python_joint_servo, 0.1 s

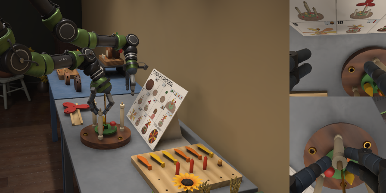R joints -52 19 68 -38 -73 -106, 457 157 167, -1 0 -100, -96 27 1, 18, tips 0 -18 144, 12 17 146, -12 19 146. L joints 27 31 52 39 -98 71, 593 401 187, 0 -3 -100, 13 -99 3, 75, tips 0 47 145, 12 -46 147, -12 -45 147. Torso joints 826. Base. Camera 539 -1180 685, 7 95 -32, 100 -7 3
right.servo_j([-0.909, 0.340, 1.180, -0.661, -1.282, -1.846])
right.gripper.move(0.018)
right.move_thumb(0.000, -0.018, 0.144)
right.move_index(0.012, 0.017, 0.146)
right.move_middle(-0.012, 0.019, 0.146)
left.servo_j([0.470, 0.546, 0.911, 0.683, -1.708, 1.240])
left.gripper.move(0.075)
left.move_thumb(0.000, 0.047, 0.145)
left.move_index(0.012, -0.046, 0.147)
left.move_middle(-0.012, -0.045, 0.147)
torso.move(0.826)
base.move(0.000, 0.000, 0.000)

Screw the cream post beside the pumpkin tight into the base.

right.servo_j([-0.862, 0.253, 1.300, -0.432, -0.982, -2.432])
right.gripper.move(0.020)
right.move_thumb(0.000, -0.020, 0.145)
right.move_index(0.012, 0.018, 0.147)
right.move_middle(-0.012, 0.020, 0.147)
left.servo_j([0.471, 0.549, 0.905, 0.682, -1.706, 1.238])
left.gripper.move(0.076)
